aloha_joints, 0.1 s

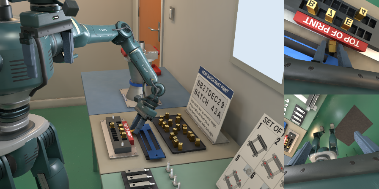R joints 151 41 -119 102 -45 97 -128, 370 -192 520, 0 0 -100, 0 -100 0, 110. L joints 69 80 -120 85 -57 63 -143, 236 438 26, -34 -45 -83, -79 61 0, 29. Torso joints 491. Base. Camera 887 -752 749, -42 82 -38, 89 46 0
[1.203, 1.388, -2.088, 1.477, -0.993, 1.101, -2.490, 0.26, 2.637, 0.709, -2.073, 1.779, -0.780, 1.694, -2.228, 1.00, 0.491, 0.000, 0.000, 0.000]

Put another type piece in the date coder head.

[1.192, 1.378, -2.089, 1.469, -0.987, 1.090, -2.494, 0.26, 2.637, 0.709, -2.073, 1.780, -0.780, 1.694, -2.228, 1.00, 0.491, 0.000, 0.000, 0.000]
